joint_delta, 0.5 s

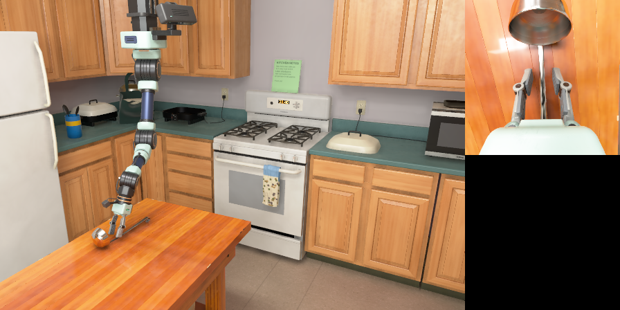R joints 53 14 62 -15 -54 -144, 262 -427 848, 6 -43 -90, -99 -14 0, 36. Torso joints 457. Base. Camera 1600 -1190 1661, -63 72 -30, 76 66 0

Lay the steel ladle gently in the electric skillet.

R505525433494543508500
